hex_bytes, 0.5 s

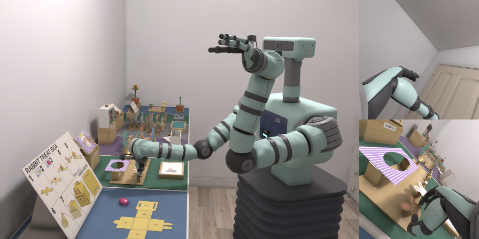R -160 675 1484, 0 100 2, 7 -2 100, 15, tips 14 19 91, 15 56 91, 5 36 55. L 94 33 855, -99 -9 -13, -16 33 93, 81, tips 13 10 103, 18 -89 104, 3 -89 105. Base. Camera 709, 1 26 97, 100 -4 0

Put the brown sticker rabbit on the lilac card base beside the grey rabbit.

8058027D5800800800DF98018228027FD7E58057FE80D7EA800800800800800800000800800800800800800800800800800800800
